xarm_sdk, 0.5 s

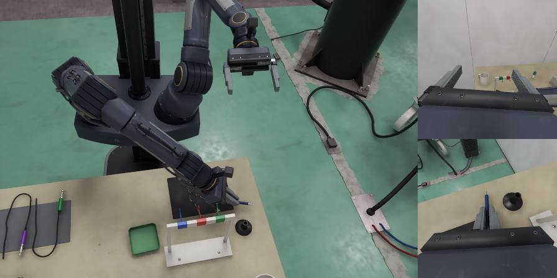R 464 318 40, 16 68 -72, 98 -17 7, 8. L 328 333 412, 100 0 -9, -1 -100 -8, 110. Camera 954 116 1054, -58 11 -80, 8 99 8
right.set_servo_cartesian([463.8, 318.0, 40.0, 174.7, -43.9, 84.1])
right.set_gripper_position(59)
left.set_servo_cartesian([327.6, 333.1, 412.3, -138.6, -82.9, -41.5])
left.set_gripper_position(850)

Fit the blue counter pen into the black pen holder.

right.set_servo_cartesian([462.1, 316.3, 72.4, 163.7, -29.4, 104.4])
right.set_gripper_position(0)
left.set_servo_cartesian([327.6, 333.1, 412.3, -138.0, -82.9, -42.1])
